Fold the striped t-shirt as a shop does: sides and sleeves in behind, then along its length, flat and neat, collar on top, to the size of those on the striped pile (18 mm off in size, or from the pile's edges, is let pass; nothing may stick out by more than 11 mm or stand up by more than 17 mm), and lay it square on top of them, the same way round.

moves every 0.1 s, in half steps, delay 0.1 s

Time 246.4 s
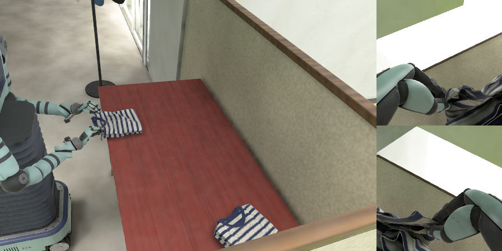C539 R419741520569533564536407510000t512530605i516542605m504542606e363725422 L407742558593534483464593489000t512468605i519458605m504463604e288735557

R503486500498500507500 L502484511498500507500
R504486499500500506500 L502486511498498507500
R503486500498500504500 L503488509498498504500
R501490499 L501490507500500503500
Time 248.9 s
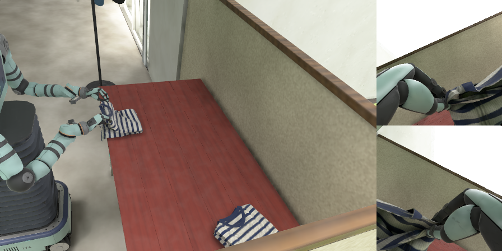C539 R429726522556557560561422518000t512530605i516542605m504542606e371719419 L418727565580557479440578482000t512468605i519458605m504463604e296731583

R527472508497500517500 L525476509497500517500e545468559
R527472508495500518500 L527476508495500515500e548466557
R527474508494500517500 L528476509494500517500e548466545
R527474508494500517500 L529476511495500518500e550466538
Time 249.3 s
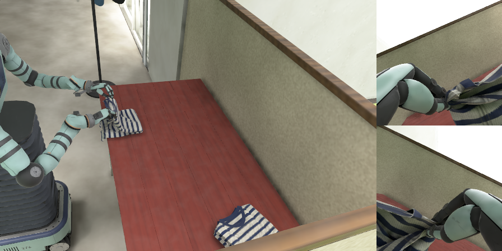C539 R435720524548566558570432520000t512530605i516542605m504542606e380713421 L424722567572566477430568479000t512468605i519458605m504463604e306724596

R529472508495500518500 L529476511497500517500
R529472508495500518500e545456510 L528476509495502515500
R529470508495500515500 L531472509494500517500
R531470509495500515500 L532472511495500518500
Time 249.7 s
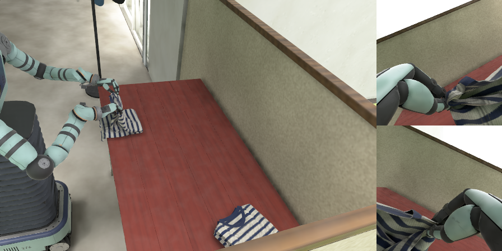C539 R442714526538574555579443523000t512530605i516542605m504542606e389705423 L431717570562574474422558477000t512468605i519458605m504463604e317716604

R534470510494500517500 L534472510497500517500
R535468511495500518500 L534474510497500517500
R535470511495500518500 L535474511494500517500
R535470511494500517500 L536472512494500517500
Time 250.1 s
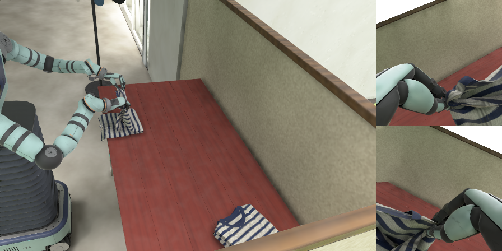C539 R449707528528581552585454525000t512530605i516542605m504542606e398695427 L438711572551581471415546475000t512468605i519458605m504463604e329707608

R536470512495500515500e530444524 L535472511497500517500
R539472513497500517500 L536474512497500517500
R541474511495500518500 L536474512495500515500
R541476511494500517500 L538476511495500515500
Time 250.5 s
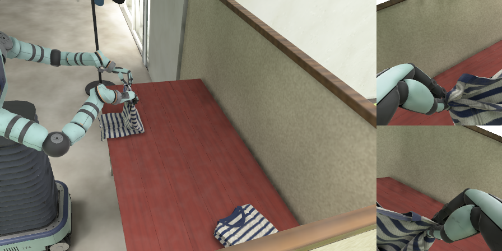C539 R458701531517586549591467526000t512530605i516542605m504542606e404683433 L447705575540586467409533474000t512468605i519458605m504463604e340696609

R541480514495500515500 L539480513495500518500
R541486514495500515500 L539486513497500517500
R538494511497500511500 L535496511497500511500
R531502509497500508500 L531502509497498508500
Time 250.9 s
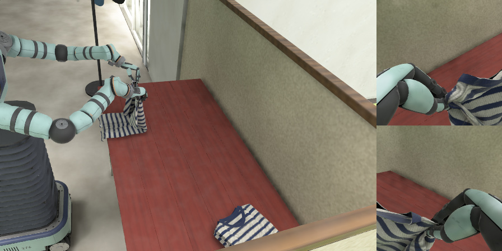C539 R467697534505589546594480528000t512530605i516542605m504542606e408674441 L455701577529589464406520473000t512468605i519458605m504463604e350687607

R524506508498500507500 L527504508498498507500
R520506506498500504500 L520506506500500506500
R513506505 L513506505500500503500
R507504502499502501500 L506504503
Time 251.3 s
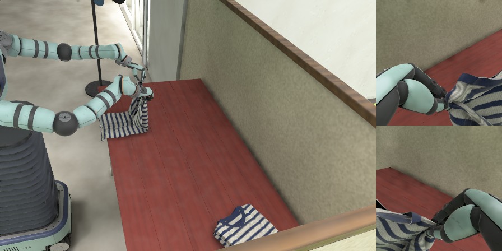C539 R473698536501590544595485528000t512530605i516542605m504542606e408672448 L461703579524590463405514473000t512468605i519458605m504463604e356683602

hold
L499500499500500500500
hold
hold
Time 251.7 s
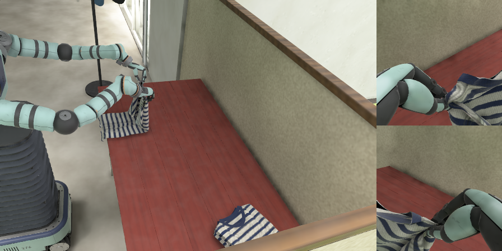C539 R474698536501590544595486528000t512530605i516542605m504542606e408671450 L462703580524590463405514472000t512468605i519458605m504463604e357682601

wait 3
L496500498
hold
R496500498
hold
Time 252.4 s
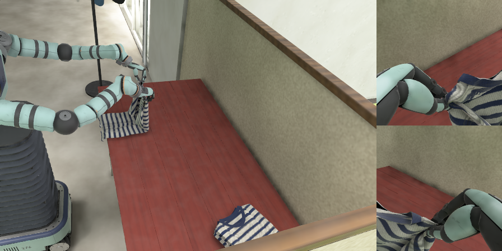C539 R474698536501590544595486528000t512530605i516542605m504542606e408671450 L461703579524590463405514472000t512468605i519458605m504463604e357682601

hold
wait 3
R499498499 L499496499
R500494500 L499492499499500501500
R501488501501498501500 L500484497
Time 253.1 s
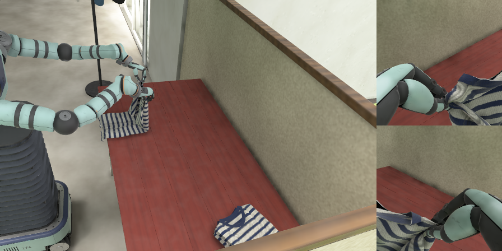C539 R474698536501590544595486528000t512530605i516542605m504542606e408671449 L462702579524590463405514472000t512468605i519458605m504463604e357682601

R500484503500498503500 L503478494500500503500
R501484504500500503500 L503478492
R504486504500500503500 L505480490500498503500
R504490504498500504500 L507486490498498504500
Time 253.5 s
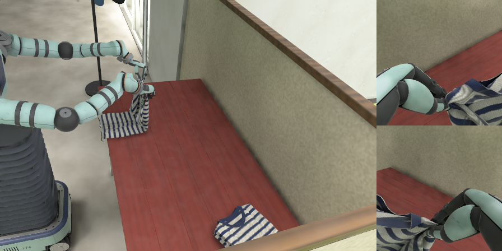C539 R474695537498590544595488528000t512530605i516542605m504542606e409669451 L463698578522590462405512472000t512468605i519458605m504463604e359679601

R505494506498500504500 L509492489498500504500
R505498506498500504500 L509498489498500504500
R505500506498500504500 L510500488498500504500
R507500507498500504500 L513502485500500506500
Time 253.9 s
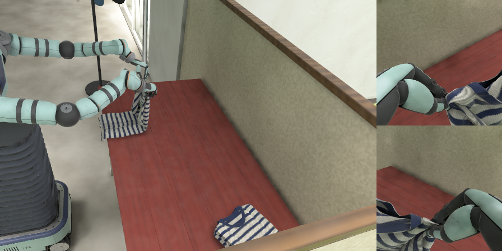C539 R476694538495590543595492529000t512530605i516542605m504542606e409667455 L465696576519590461404508472000t512468605i519458605m504463604e362676597

R508500509500500506500 L515504486500500506500
R510502507498500507500 L516504485497500506500
R510502507497500506500 L519504485497500506500
R508504509498500504500 L519506485500500506500
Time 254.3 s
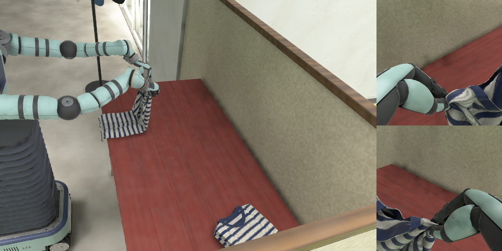C539 R478694540490590542596497529000t512530605i516542605m504542606e408664462 L469697573515590459404503472000t512468605i519458605m504463604e367673591

R507502507498502504500 L516508485
R504502504 L510506488500500503500
R500502503 L504504493
R497502500500500500500 L499502496
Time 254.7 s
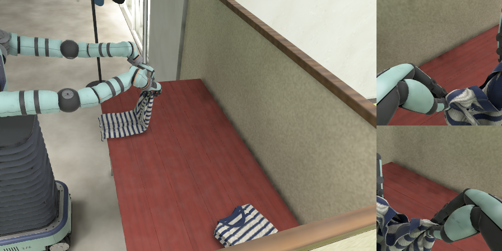C539 R480694542488591541596500528000t512530605i516542605m504542606e406661470 L472698570511591459404500472000t512468605i519458605m504463604e371668584

hold
hold
hold
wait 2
R499502499 L500502500
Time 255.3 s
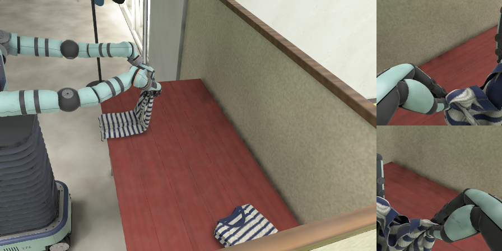C539 R480694542488591541596500528000t512530605i516542605m504542606e406661470 L472698570512591459404500472000t512468605i519458605m504463604e371668583

R500506500 L501506501
R504510502500500497500 L503510500500500497500
R504512502500500494500 L504512502502500493500
R504516502502500493500 L506516503503498492500
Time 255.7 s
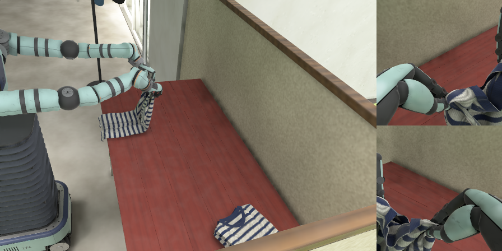C539 R482696542489591541596498528000t512530605i516542605m504542606e405661472 L474700570513590459404501472000t512468605i519458605m504463604e372667582

R506520500503500492500 L504520504503498492500
R504520499505500490500 L501522507502500490500
R503520497503500489500 L500522511503500489500
R499514496503500489500 L497516511503500489500
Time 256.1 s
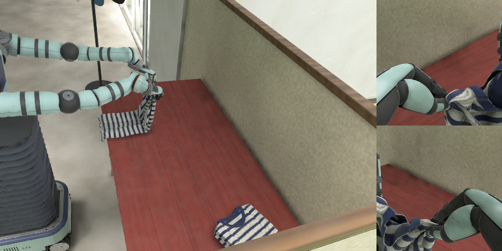C539 R483700542495590543595491528000t512530605i516542605m504542606e405664471 L475704572520590461405509471000t512468605i519458605m504463604e371671583

R492510491505500490500 L490510512505500490500
R482506481503500492500 L478506518502500493500
R471504475502500493500e512518431 L471504522500500494500
R467502476503500494500 L465502522500500494500
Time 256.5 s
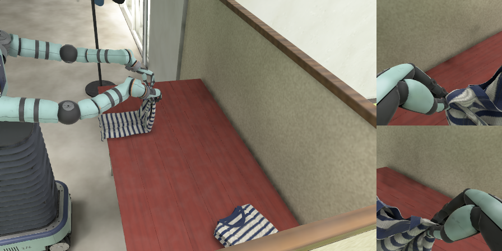C539 R482702540502590544595484528000t512530605i516542605m504542606e407670462 L473706576526589463405515472000t512468605i519458605m504463604e367677589

R464498482502500496500 L463500516502500496500
R464496485502500496500 L462498509502500496500
R465494486503500494500 L462496503502500493500e466516540
R465494486503498494500 L460494499502500493500e466514537
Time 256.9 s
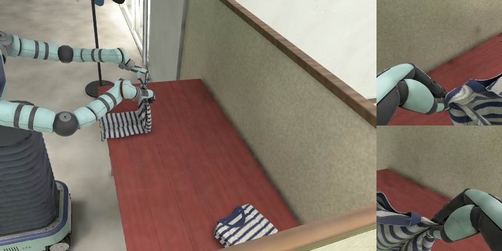C539 R474701536506589546594479527000t512530605i516542605m504542606e408673449 L465706579529589465406520471000t512468605i519458605m504463604e359683598

R465498486502498493500 L459494494502502496500
R465502486502500493500 L461498490502502493500
R465506489503500492500 L462502492502500490500
R465510489503500489500 L462506489502500490500
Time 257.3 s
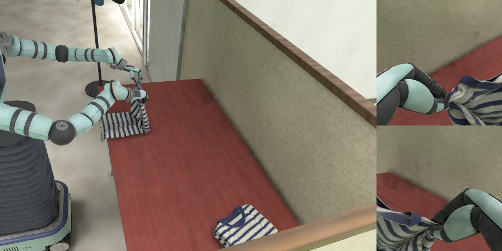C539 R467701533511587547592473527000t512530605i516542605m504542606e407676441 L457705578534588466407526472000t512468605i519458605m504463604e351687606

R465514489503500489500 L462510489503500489500
R466516488505500490500 L464516488503500489500
R468516489503500489500 L466518488503500489500
R469518491503500489500 L468518489503500489500
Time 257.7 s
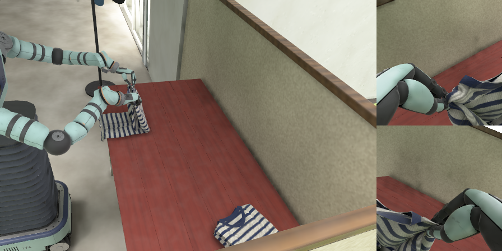C539 R460704531519585550590465526000t512530605i516542605m504542606e405683434 L449707575542585468410534473000t512468605i519458605m504463604e343693609

R471518492503498489500 L469518491503502489500
R472518491503498489500 L471520492505502487500
R472518491503500489500e484526482 L472520491505500487500
R473520492503500489500e483526485 L475520491502500487500
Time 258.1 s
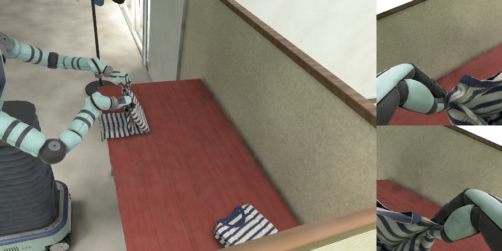C539 R454707529526582552586456526000t512530605i516542605m504542606e401690430 L443711574550582471414543474000t512468605i519458605m504463604e335701609

R475520491503500489500e482528487 L476518492502500487500
R479518492505500490500 L479518492503500489500
R483516494503500492500 L483516494503500492500
R486514494502500493500 L486514494502500493500
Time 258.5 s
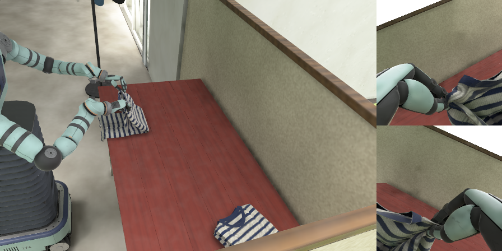C539 R449711527532578554582449524000t512530605i516542605m504542606e397696427 L438715572557578473418551475000t512468605i519458605m504463604e328708607

R489512497502500496500 L489512497502500496500
R492508497500500497500 L493508498502500496500
R496504498500500497500 L496504498
hold
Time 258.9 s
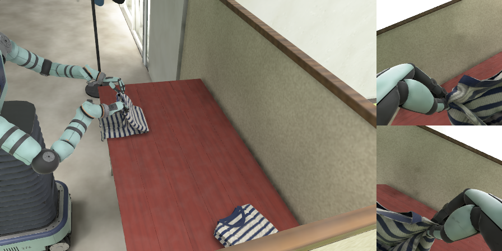C539 R448713527535576554581446524000t512530605i516542605m504542606e394699426 L437717572559576473420554476000t512468605i519458605m504463604e325711606

L499502499
hold
hold
hold
hold
hold
hold
hold
hold
hold
hold
hold
R497502500
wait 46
R497498497 L496498498
R497494497 L496494498
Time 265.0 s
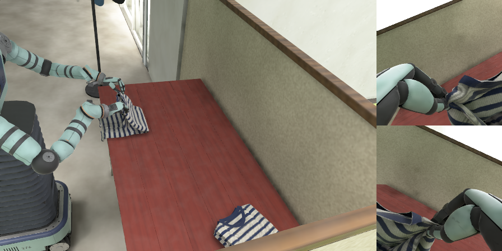C539 R447713527535576554580446524000t512530605i516542605m504542606e394700426 L437717572559576473420554476000t512468605i519458605m504463604e325711606

R496488498 L496490498
R493484498 L496486498
R493484498 L493484498
R496484498 L494482497
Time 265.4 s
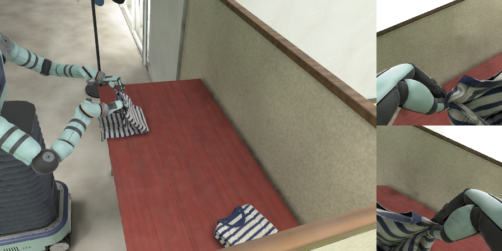C539 R447711527535576554580446524000t512530605i516542605m504542606e395699425 L436715571559576474420555476000t512468605i519458605m504463604e325711606

R496484498 L494482497
R494484497 L494482497
R493484498 L496484498
R493484498 L496484498
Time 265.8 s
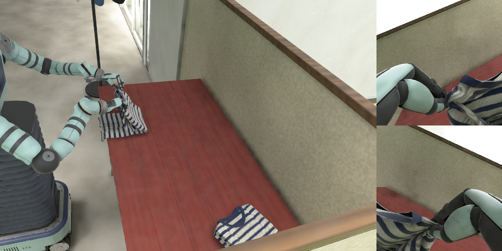C539 R446707526535576554581446524000t512530605i516542605m504542606e395697425 L435711571559576474420554476000t512468605i519458605m504463604e325710607

R496488498 L494488500
R497492497 L496492498
hold
hold
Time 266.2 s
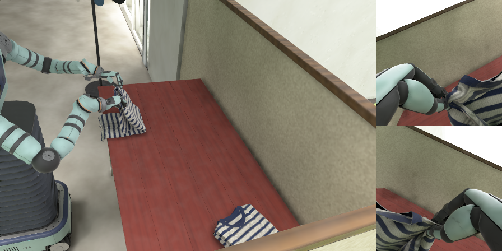C539 R445704526535576554580446524000t512530605i516542605m504542606e396696425 L435708571560576473420554476000t512468605i519458605m504463604e326709608

hold
hold
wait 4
R496502498501500499500 L496504498501502499500
R493506498503500497500 L493506498503502497500
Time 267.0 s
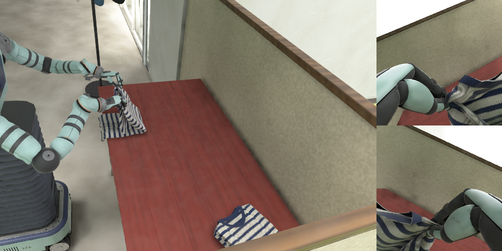C539 R445704526535576554580446524000t512530605i516542605m504542606e396696425 L435708571559576473420554476000t512468605i519458605m504463604e326709608

R489510497503500494500e492510494 L489510497503500494500
R485514495503500492500e488514493 L485514495502500493500
R480520494503500489500 L483520494502500490500
R480524494503500489500 L482524492503500489500
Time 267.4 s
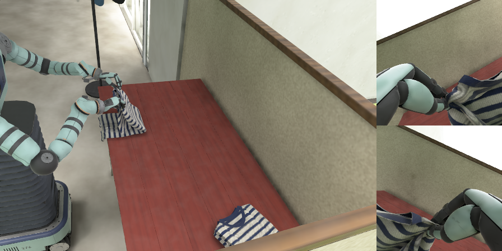C539 R443706526538574556578442523000t512530605i516542605m504542606e394699423 L433710570562574474422558477000t512468605i519458605m504463604e323711607

R479524495503500489500 L482526492505500487500
R478526494505500487500 L480526494505500487500
R478526494505500487500 L480526494503500489500
R479526492505500487500 L480526494503500489500
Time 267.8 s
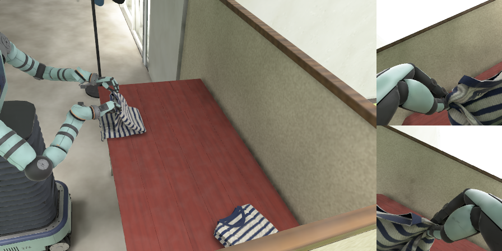C539 R439711524545568558573435521000t512530605i516542605m504542606e388706422 L429715569569569477427565479000t512468605i519458605m504463604e316717603

R479528492505500487500 L480528494505500487500
R480530494503500489500e475524494 L480528494505500487500
R480530494503500489500e475522494 L480528494502500487500
R480530494505500487500e469524496 L480530494502500487500
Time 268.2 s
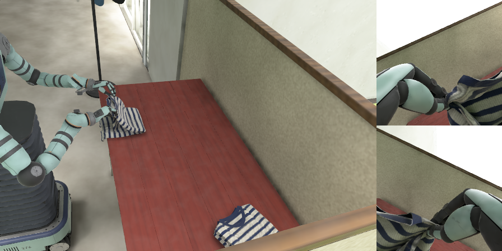C539 R435717523551562560566428519000t512530605i516542605m504542606e381712420 L425720568575563478433572481000t512468605i519458605m504463604e309723596

R479532492505500487500 L479530492503500489500
R478534494503500489500 L482530492503500489500
R480530494503500489500 L483528494503500489500
R485526495502500490500 L485524495503500492500
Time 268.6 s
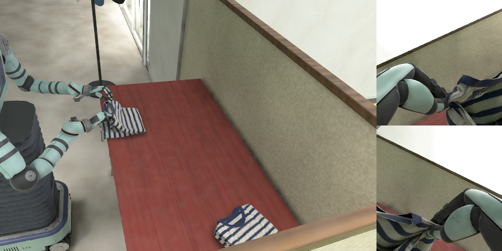C539 R431723522556556561559421517000t512530605i516542605m504542606e374718419 L422726566580556480440578483000t512468605i519458605m504463604e302729587

R489518497502500493500 L489518497502500493500
R492512497 L493512498
L496506498501500499500
hold
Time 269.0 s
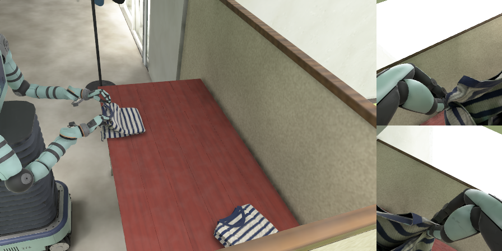C539 R429727521559552562555418516000t512530605i516542605m504542606e369720419 L419730566583552480444582484000t512468605i519458605m504463604e298731581

hold
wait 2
L500498500
L503494500499500501500
L507488502498500504500
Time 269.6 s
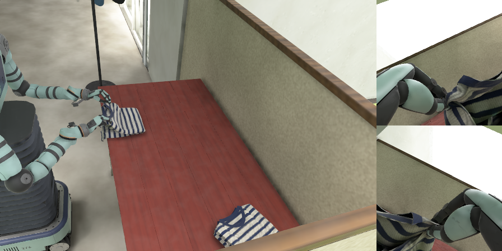C539 R428727521559552562555418516000t512530605i516542605m504542606e369720419 L420730566583553480444582484000t512468605i519458605m504463604e298731581

L510482502497500506500
L514476500497500508500
L517472501498500510500e531478548
L520470501497500511500
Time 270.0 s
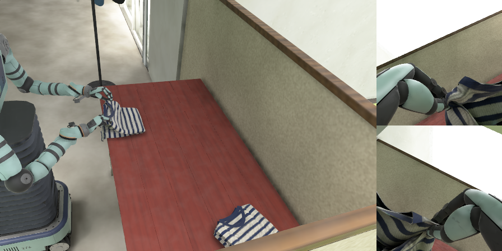C539 R428727521559552562555418516000t512530605i516542605m504542606e369720419 L423725566580557479440578483000t512468605i519458605m504463604e302729586

L523472498495500513500
L523474495495500513500
R499502499 L523476495497500511500
L526480490497500511500
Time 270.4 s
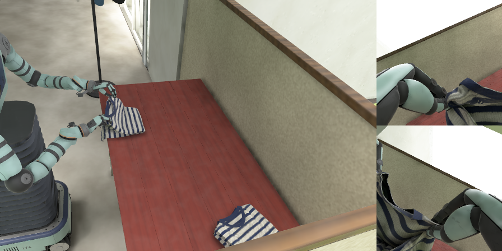C539 R429727521559552562555418516000t512530605i516542605m504542606e369721419 L428719565574563478433572480000t512468605i519458605m504463604e311724595

L529480487497500511500
L529482481497500511500
L528486477495500510500
L522492471498500507500
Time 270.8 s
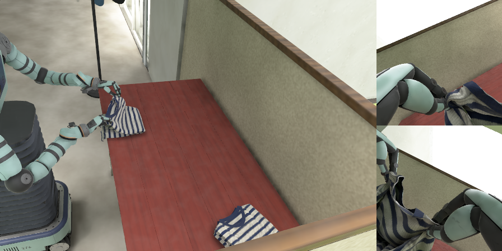C539 R429728521559552562555418516000t512530605i516542605m504542606e369721419 L434715562568569476427565478000t512468605i519458605m504463604e321719597

L514498468498500504500
L504508466500500500500
L495518466502500496500
L491520476503500492500
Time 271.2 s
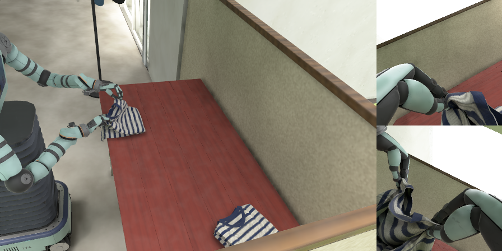C539 R429728521559552562555418516000t512530605i516542605m504542606e369721419 L437716555567570475426563478000t512468605i519458605m504463604e326720593

L486522488503500489500
L482524495503500489500e469518485
L480524497505500487500e468518483
L479524495503500486500e467522476
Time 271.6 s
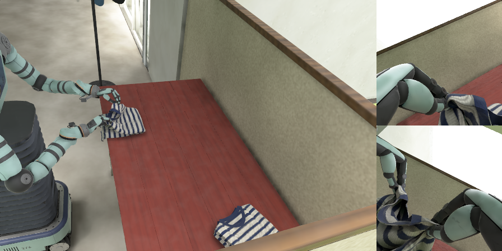C539 R429728521559552562555418516000t512530605i516542605m504542606e369720419 L434721552572565477431570480000t512468605i519458605m504463604e322725587

L479522495503500489500e467522473
L482520495503500492500e471516475
L483516497502500493500
L487512498500500494500
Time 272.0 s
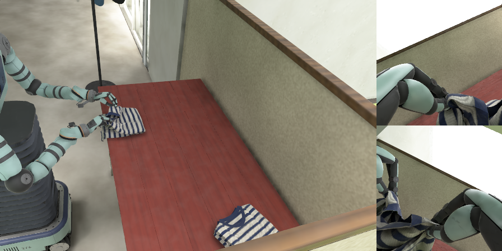C539 R429727521559552562555418516000t512530605i516542605m504542606e369721419 L430725551577560479437575482000t512468605i519458605m504463604e315729582

hold
L497502500
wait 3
L499502499
L499502499501500499500
